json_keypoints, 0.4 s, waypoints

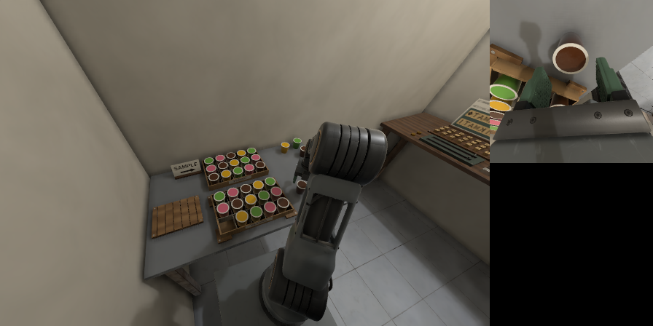R 386 -260 85, 0 0 -100, -69 -73 0, 64. Camera 18 141 662, 68 -22 -70, -31 -95 0
{"arm": {"points": [386.0, -259.8, 205.5, 415.0, -229.2, 85.5, 357.2, -290.3, 85.4]}}

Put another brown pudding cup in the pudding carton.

{"arm": {"points": [385.9, -260.3, 174.6, 413.8, -231.2, 54.6, 358.7, -289.5, 54.5]}}
